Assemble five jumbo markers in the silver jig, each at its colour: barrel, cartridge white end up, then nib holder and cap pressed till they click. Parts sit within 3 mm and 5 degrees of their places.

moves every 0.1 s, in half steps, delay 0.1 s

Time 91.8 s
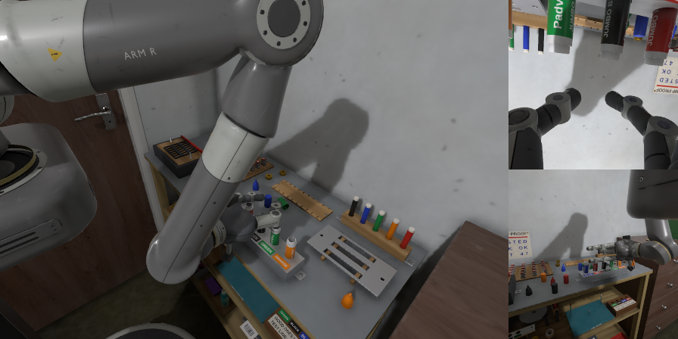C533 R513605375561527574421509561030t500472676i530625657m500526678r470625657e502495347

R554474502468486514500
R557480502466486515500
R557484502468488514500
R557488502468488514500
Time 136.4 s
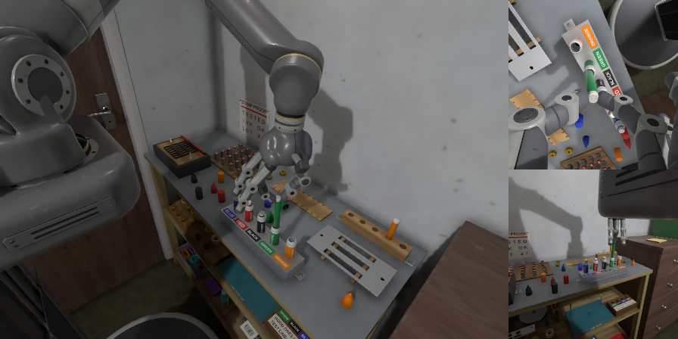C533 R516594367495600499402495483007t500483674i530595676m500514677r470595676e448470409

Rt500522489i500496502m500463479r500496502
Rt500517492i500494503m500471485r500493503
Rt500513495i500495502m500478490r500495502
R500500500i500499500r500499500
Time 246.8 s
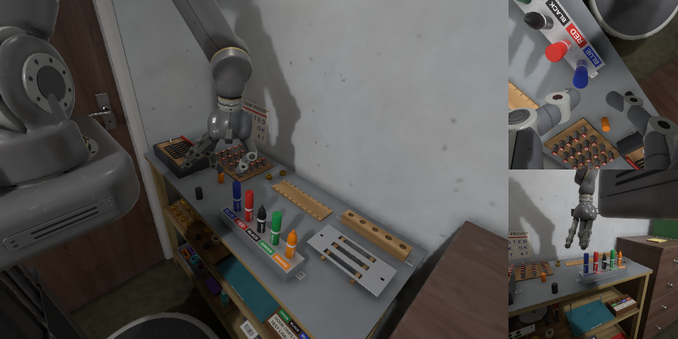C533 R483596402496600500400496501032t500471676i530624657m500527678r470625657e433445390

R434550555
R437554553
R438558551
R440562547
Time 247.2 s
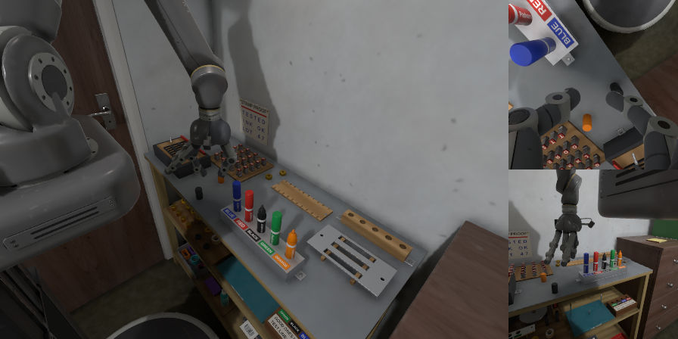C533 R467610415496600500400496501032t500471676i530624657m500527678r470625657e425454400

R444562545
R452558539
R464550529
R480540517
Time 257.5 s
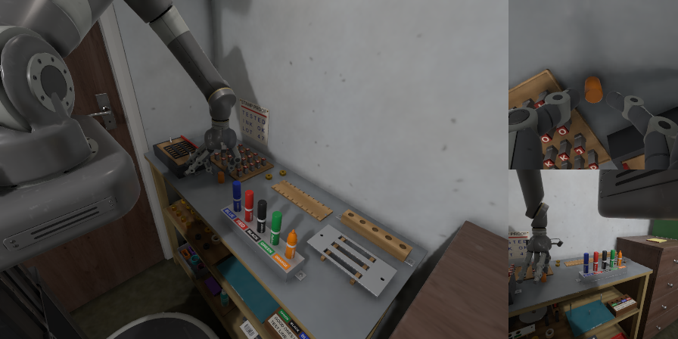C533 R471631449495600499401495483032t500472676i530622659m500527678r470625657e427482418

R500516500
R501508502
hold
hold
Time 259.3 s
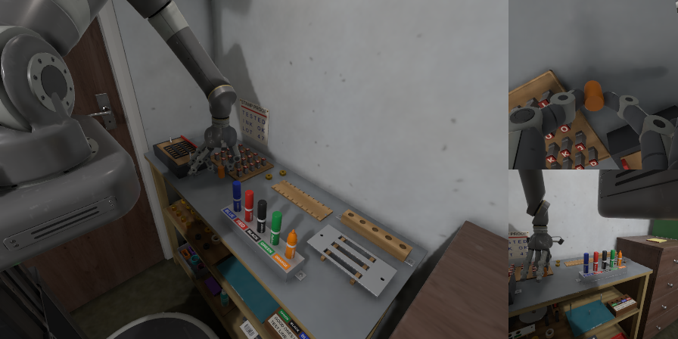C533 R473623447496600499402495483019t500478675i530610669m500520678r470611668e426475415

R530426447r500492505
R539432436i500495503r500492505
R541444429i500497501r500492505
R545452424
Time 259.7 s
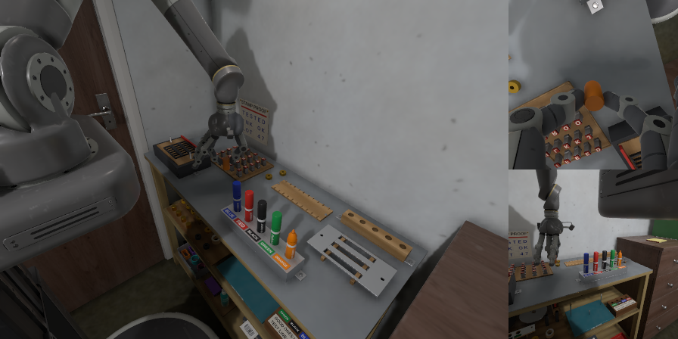C533 R481608433495600500402495483019t500478675i530603673m500520678r470601674e429462407

R548458421i500498501r500496502
R547464420i500495502
R549468418
R547472417
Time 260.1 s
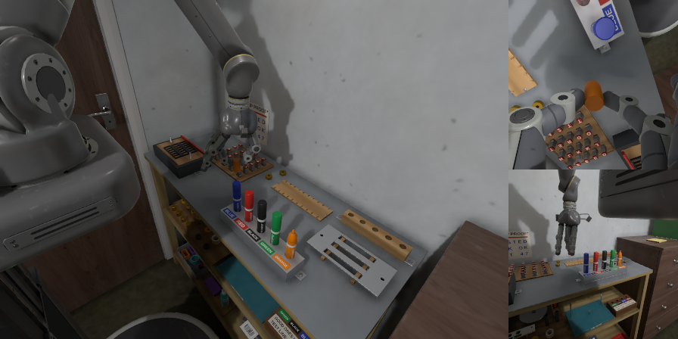C533 R491600415495600500402495483019t500478675i530599675m500520678r470597676e436453399

R549474416i500496502r500499500
R551478414
R551482414
R551484414r500498501
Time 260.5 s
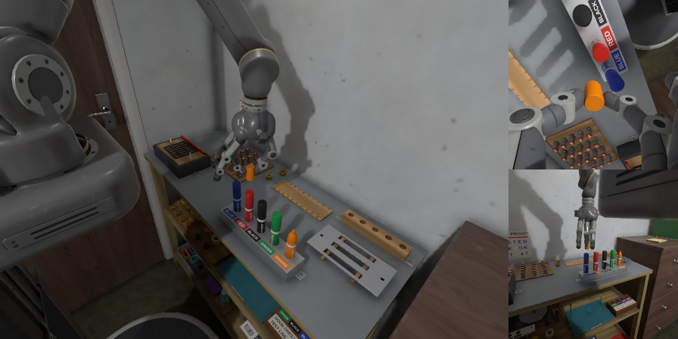C533 R503595396495600500402495483019t500478675i530595676m500520678r470596676e444449392

R551488414
R551492414
R551494414
R551500414
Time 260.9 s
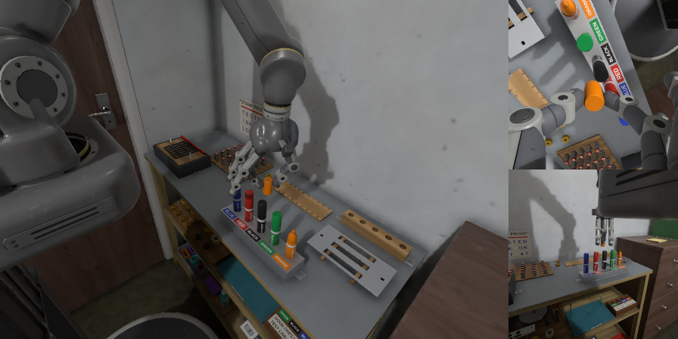C533 R513593379495600499402495483019t500478675i530595676m500520678r470595677e452448388

R551506414
R547514422
R538520434
R525524456
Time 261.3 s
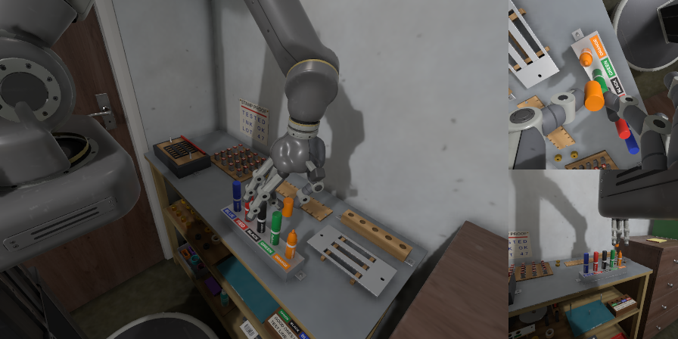C533 R524596360495600499402495483019t500478675i530595676m500520678r470594677e468451382

R513526478
R506516491
R502504499
hold
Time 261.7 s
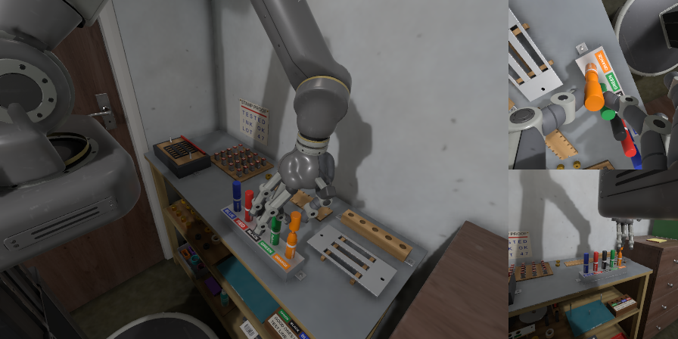C533 R526599356495600499402495483019t500478675i530595676m500520678r470594677e472454382

hold
hold
hold
R500510500
R500520500
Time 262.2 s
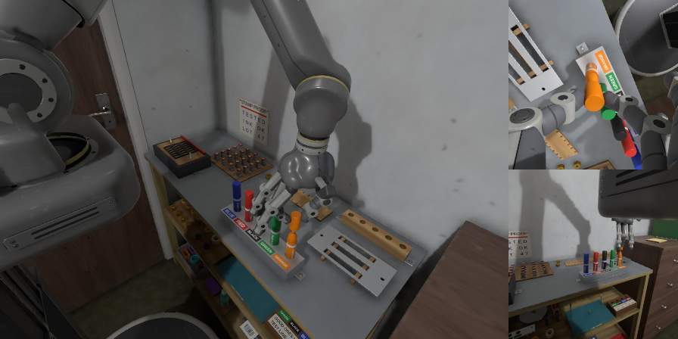C533 R526599356495600499402495483019t500478675i530595676m500520678r470594677e472454382

R500526500
R500528500
R499528498
R500526500
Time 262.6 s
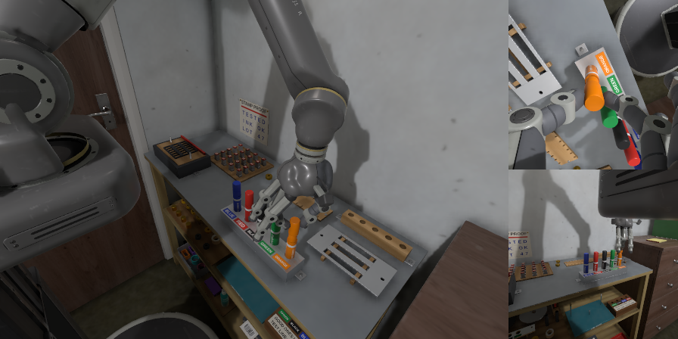C533 R526605357495600499402495483019t500478675i530595676m500520678r470594677e476458383

R500522500
R500516500
hold
hold
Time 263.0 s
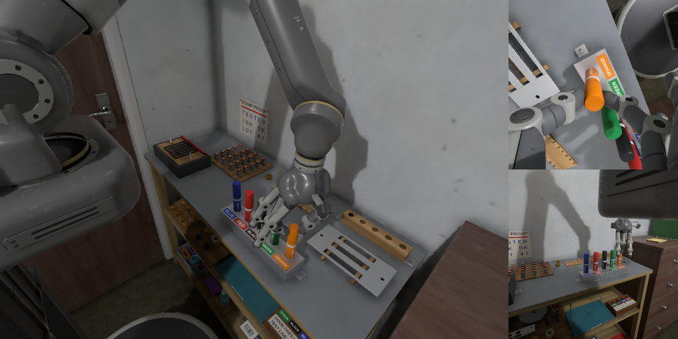C533 R526610357495600499402495483019t500478675i530595676m500520677r470594677e478460383

Rt500508497m500487495
Rt500503499m500495499
Rt500499500m500501500
Rt500498500m500502500
Rt500497500m500503500
Rt500496500m500503500
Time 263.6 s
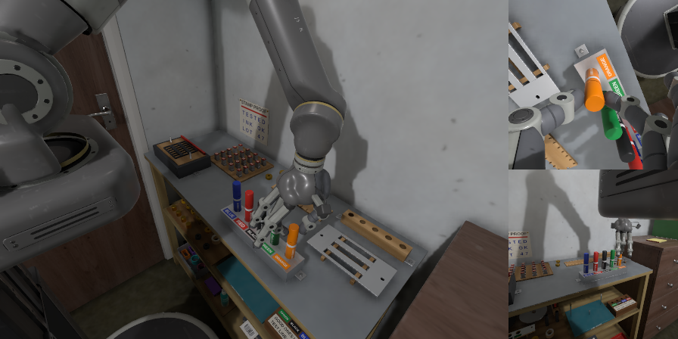C533 R526610357495600499402495483024t500476675i530595676m500523678r470594677e478460383

hold
Rt500497500i500511494r500511494
R500498500i500517491m500501500r500517491
R500482500500500503500t500498500i500520488m500501500r500519489
R500464500499500506500i500516489r500517488
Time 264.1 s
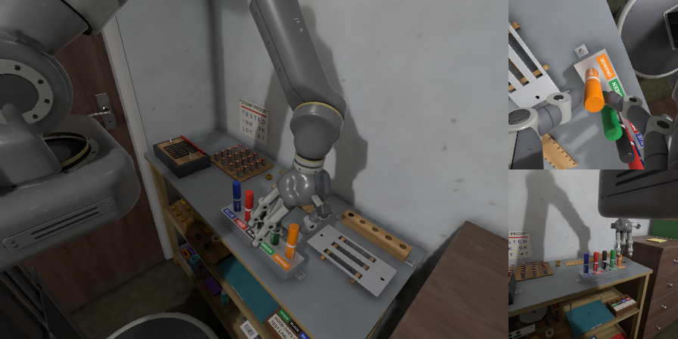C533 R526609356495600499402495483030t500473676i530607670m500526678r470606671e478459383

R500462500i500513490r500513490
R500470500i500510492r500511492
R499484498
R500494500r500503497
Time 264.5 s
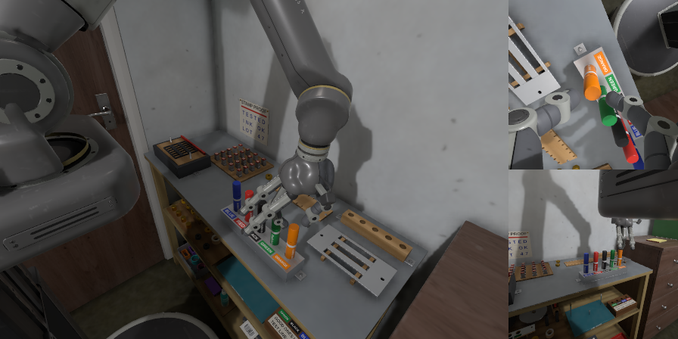C533 R526602356493600499402493483031t500472676i530622659m500526678r470623658e474456382

hold
Ri500501499r500502498
Rt500505501i500503498m500497501r500503498
Rt500504502m500496501r500503498
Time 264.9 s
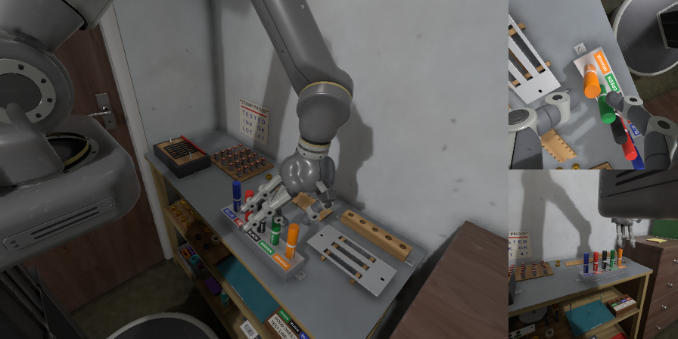C533 R526601356493600499402493483031t500472676i530624658m500526678r470621661e474456383

Rt500505501m500496500r500503498
Rt500506500i500502498m500495499r500502498
Rt500508499m500494499r500502498
Rt500508499r500503497
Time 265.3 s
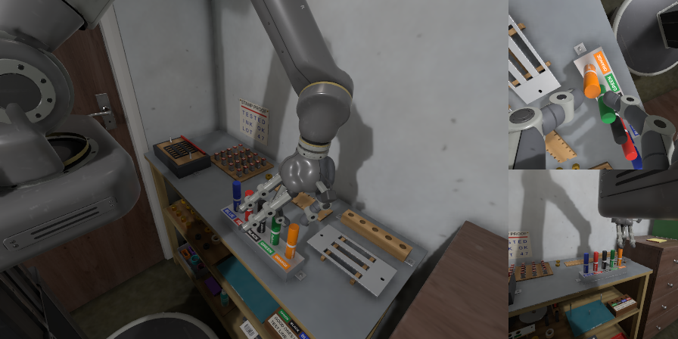C533 R526601356493600499402493483022t500476677i530626656m500522678r470623658e474456383

Rt500508499i500502498m500495499
Rt500508499m500495499
Rm500495499
Rm500495499
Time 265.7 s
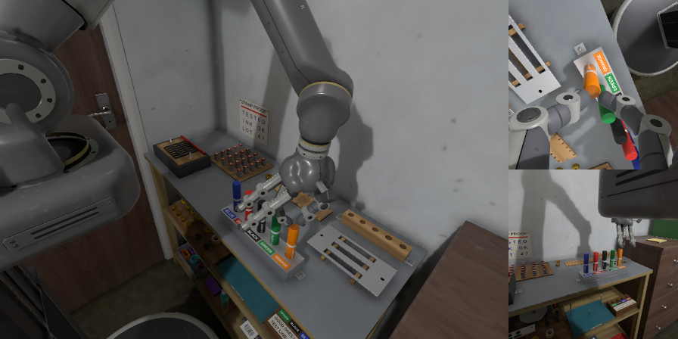C533 R526601356493600499402493483006t500486676i530628653m500515677r470626655e474456383

Rm500495499
Rm500495499
Rm500495499
R500502500m500495499
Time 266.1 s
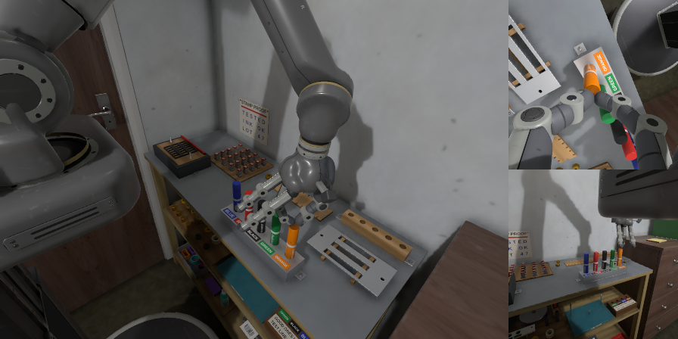C533 R526601356493600499402493483000t500489675i530629653m500510676r470626655e474456383

R500514500m500496499
R500526500
R498528501
R496530501
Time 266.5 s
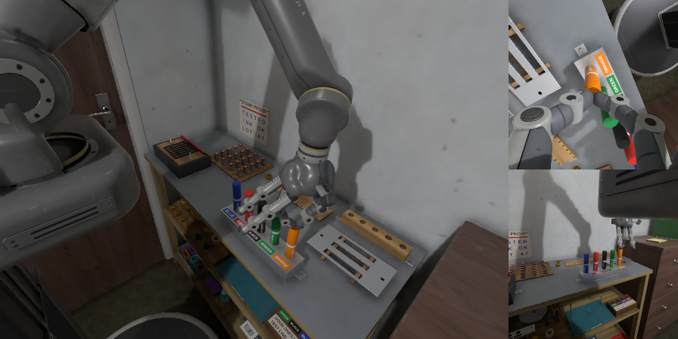C533 R527604356494600499402493484000t500489675i530629653m500509676r470626655e476457383

R496534501m500496499
R497536500m500497500
R494536499
hold
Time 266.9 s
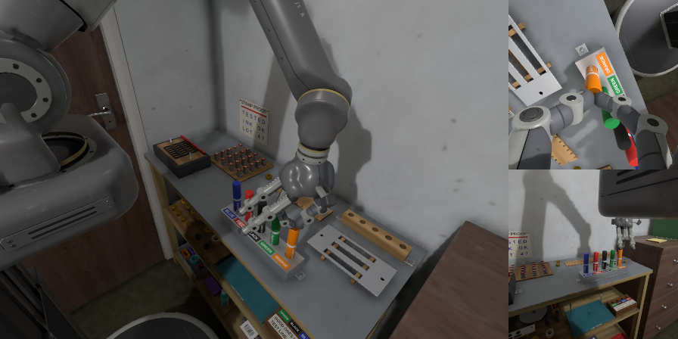C533 R527604356494600499402494483000t500489674i530629653m500511675r470626655e476458383

hold
R496536501
R496532501
R494512499
R492490503
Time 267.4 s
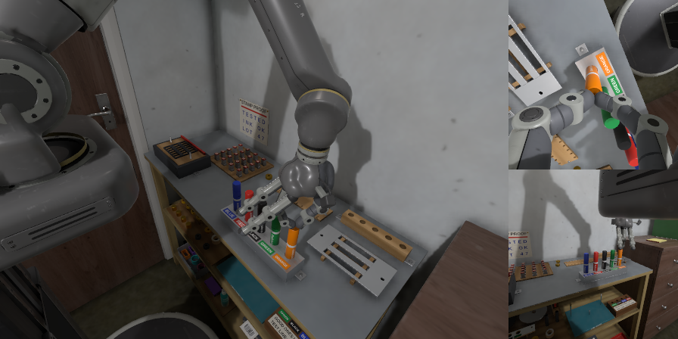C533 R526604356494600499402494483000t500489674i530629653m500510676r470626655e476457383

R478484521
R463484538
R458494547
R462504546
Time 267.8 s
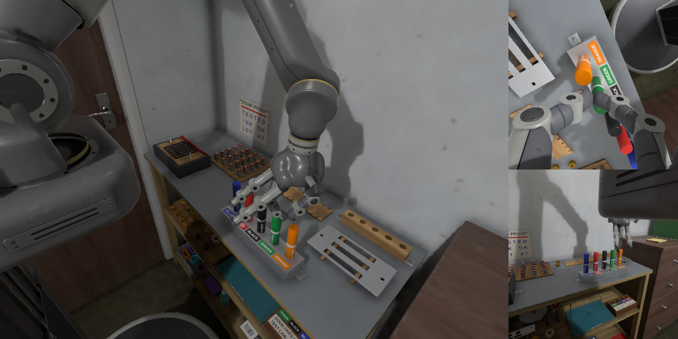C533 R521601362493600499402493483000t500488675i530629653m500509676r470626655e470455384

R478516527
R492526509
R500528500
R499532498
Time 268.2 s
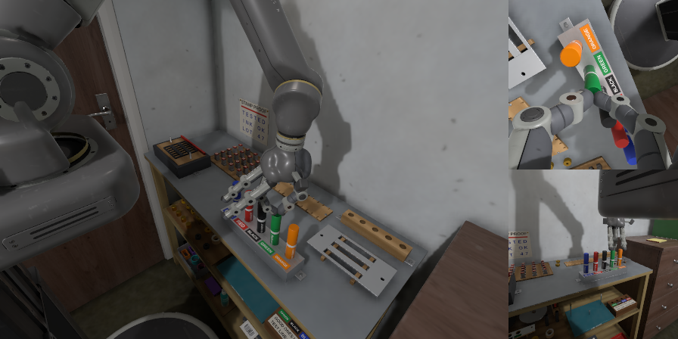C533 R517604367494600499402494484000t500489675i530629653m500510676r470626655e467455387

R497534500
R496536501m500498500
hold
R494536499
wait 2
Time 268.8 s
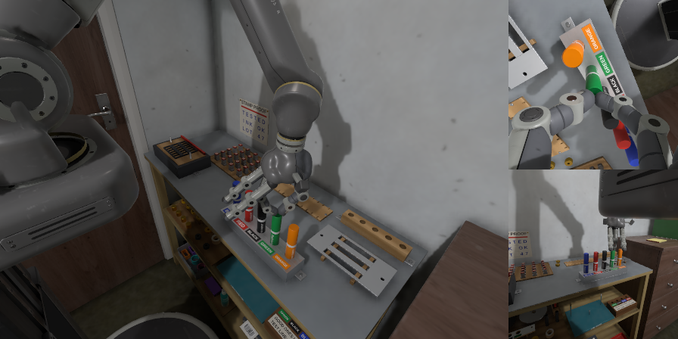C533 R518604367494600499402494484000t500490673i530629653m500511674r470626655e468455387

R493512498
R491490502
R480482520
R467482540
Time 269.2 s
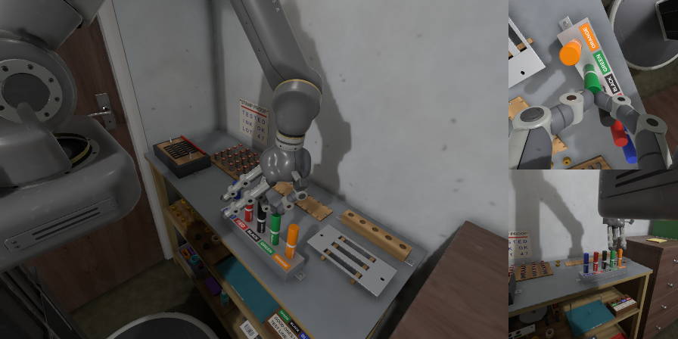C533 R516603368493600499402493483000t500489675i530629653m500510676r470626655e466454387

R462494549
R465508546
R479518526
R493524508
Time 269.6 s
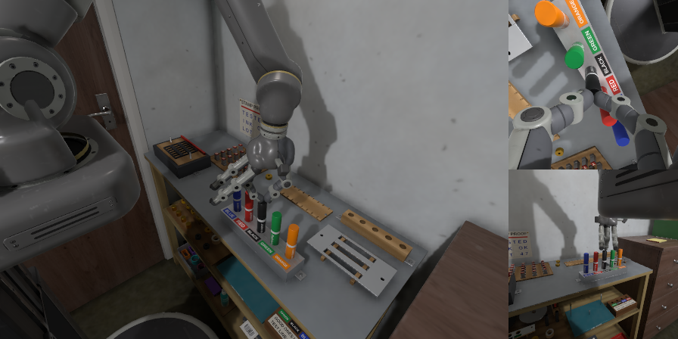C533 R508603378493600498402493483000t500489675i530629653m500510676r470626655e458453390

R500526500
R497530500
R497534500
R497536500m500498500
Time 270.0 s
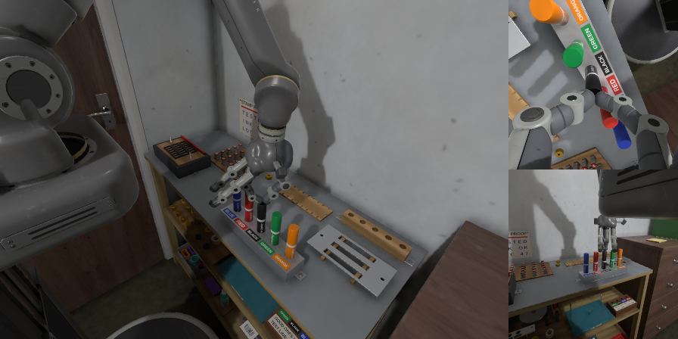C533 R509604378494600499402494484000t500490674i530629653m500512675r470626655e459453391

hold
hold
hold
R494510499
R491490502
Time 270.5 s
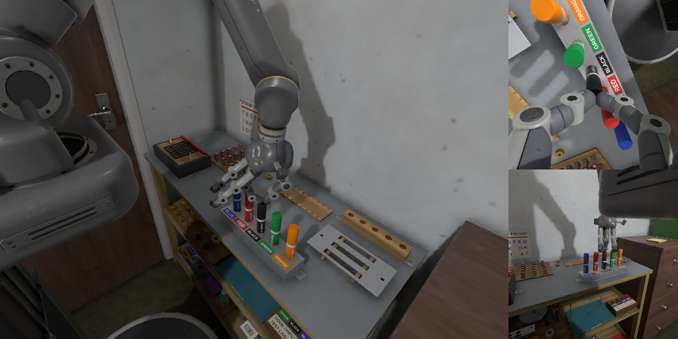C533 R508604378494600499402494484000t500491673i530629653m500512675r470626655e460454391

R482482519
R469482538
R463494548
R465506546
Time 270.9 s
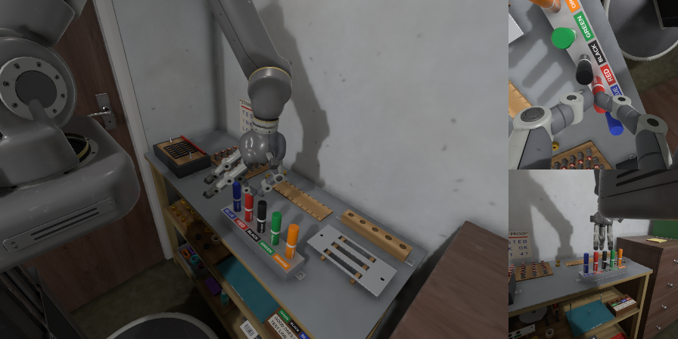C533 R502601385493600499402493483000t500489675i530629653m500511676r470626655e452451391

R479518528
R493526508
R502528499
R499530498
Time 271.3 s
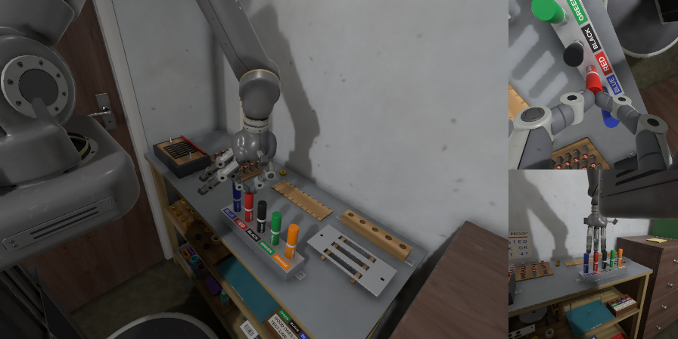C533 R500604389494600499402493484000t500490674i530629653m500512675r470626655e451452394

R496532498t500499501
R496534498
R497534500
Rm500497501
R496534498
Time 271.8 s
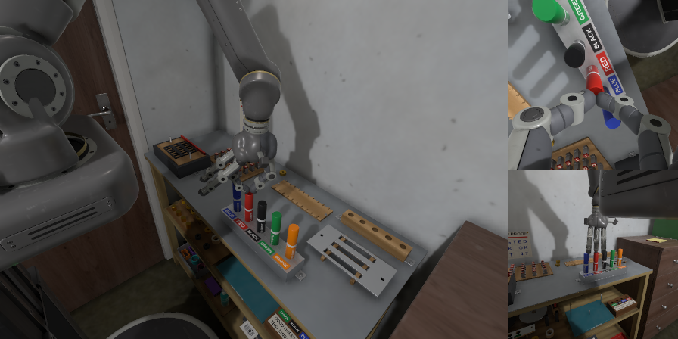C533 R500604389494600499402494484000t500491673i530629653m500513674r470626655e451453394

hold
R496530498
R494510499
R492488503
R482482519
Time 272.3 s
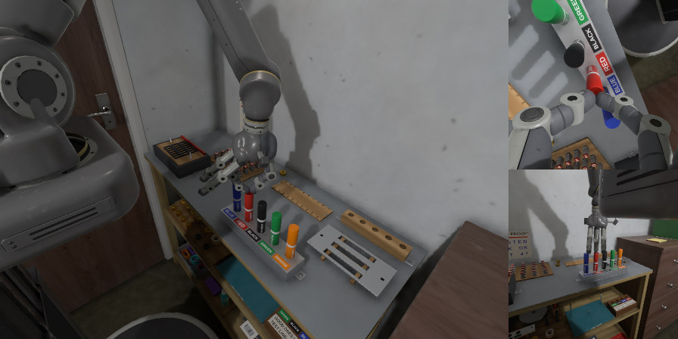C533 R499604389493600499402493483000t500490674i530629653m500512675r470626655e450452393

R466484535
R456494545
R461506544
R478518527
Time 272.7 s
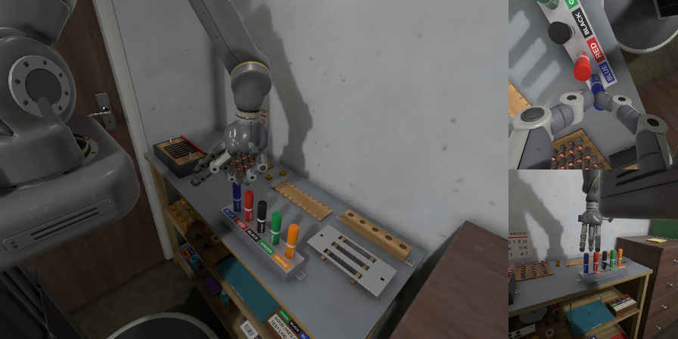C533 R492601397493600499402493483000t500489675i530629653m500511676r470626655e442450394

R493526508
R500526500
R499528498
R497532500
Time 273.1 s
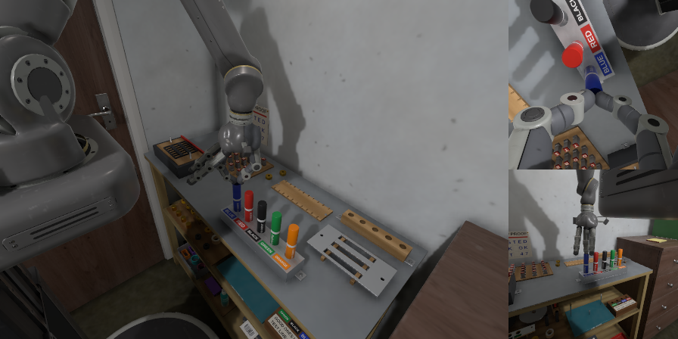C533 R490604399494600499402493484000t500491674i530629653m500512675r470626655e443452396

R497536500
Rm500498501
hold
hold
R496510498t500499501m500498501
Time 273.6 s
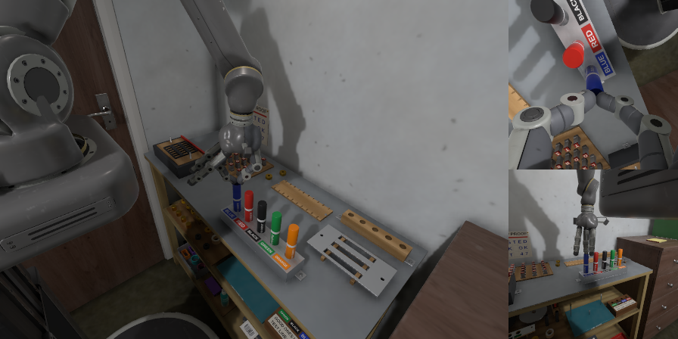C533 R491604399494600499402494484000t500491673i530629653m500513674r470626655e443452396

R496484498t500499500m500499500
R497458500t500499500m500502500
R496436495t500489501i500499501m500510501
R482428483t500478502i500498502m500520503r500499501
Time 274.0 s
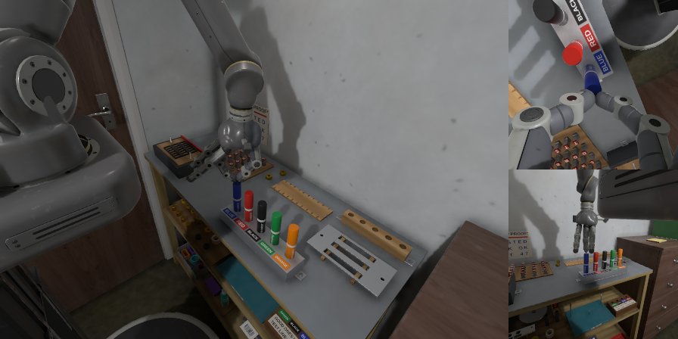C533 R490598399493600499402493483000t500490673i530629653m500513675r470626655e438447391

R468426474t500475502i500497503m500522503
R459434466t500481501m500515502
R458446464i500498502r500499501
R467464472t500494500
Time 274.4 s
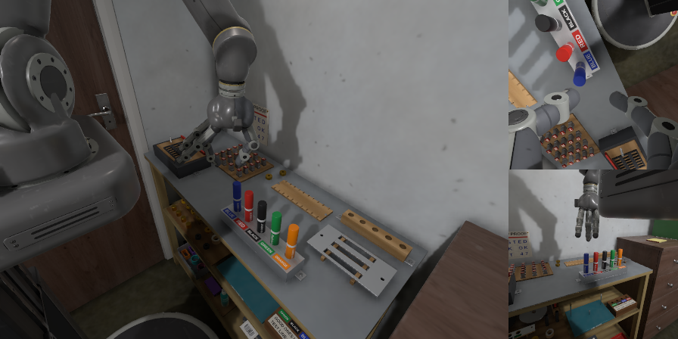C533 R483583393493600499402493483044t500466676i530626656m500534678r470626656e428435376

R477478480e489478456
R488490491
R498498497
hold
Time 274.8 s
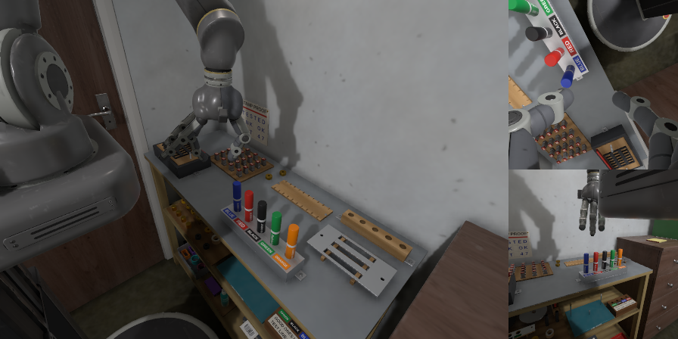C533 R479578389493600499402493483049t500463676i530625657m500535678r470625657e426432369

hold
hold
hold
hold
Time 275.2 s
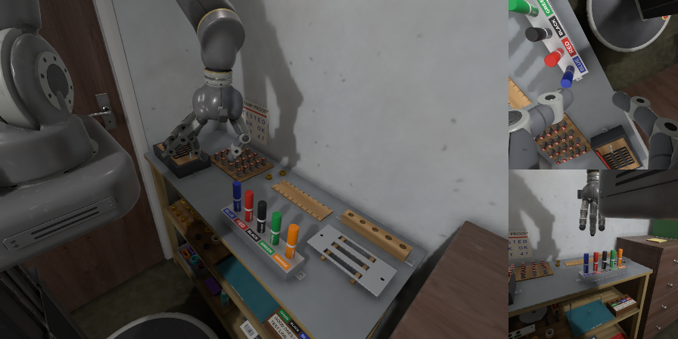C533 R479578389493600499402493483049t500462676i530625657m500535678r470625657e426432370

hold
hold
hold
hold
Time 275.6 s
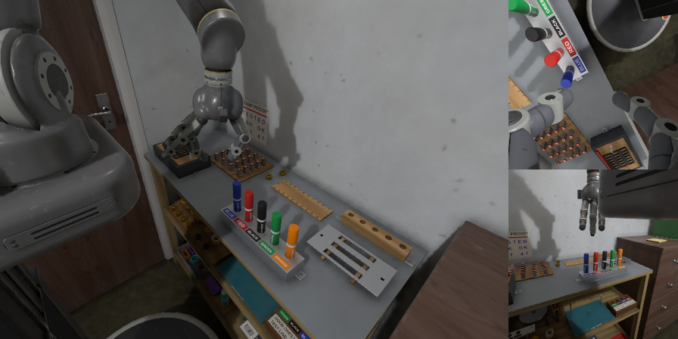C533 R479578390493600499402493483049t500462676i530625657m500535678r470625657e426432370

hold
hold
hold
hold
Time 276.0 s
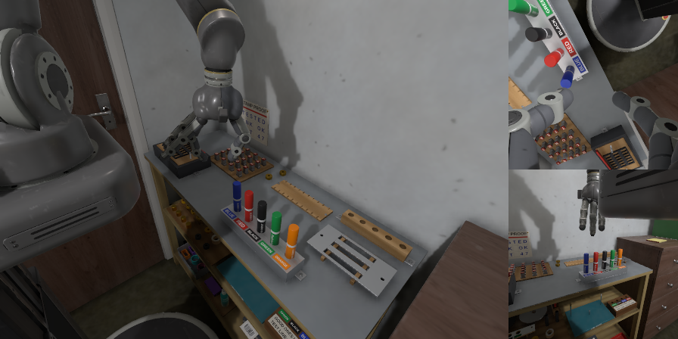C533 R479578390493600499402493483049t500462676i530625657m500535678r470625657e426432370

done
